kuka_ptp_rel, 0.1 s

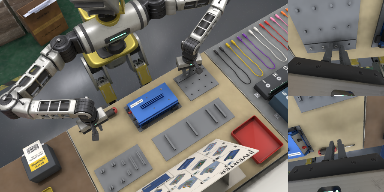R joints 91 64 -84 121 -86 96 -125, 368 -250 120, 0 0 -100, 5 -100 0, 11. L joints 97 74 -110 139 -99 79 -131, 286 252 34, 0 0 -100, -29 -96 0, 20. Torso joints 339. Base. Camera 835 -209 1155, -43 17 -89, 48 87 -7

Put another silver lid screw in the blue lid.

L: PTP_REL {A1 -0.26, A2 -0.12, A3 -0.14, A4 -0.15, A5 -0.31, A6 -0.23, A7 0.02}
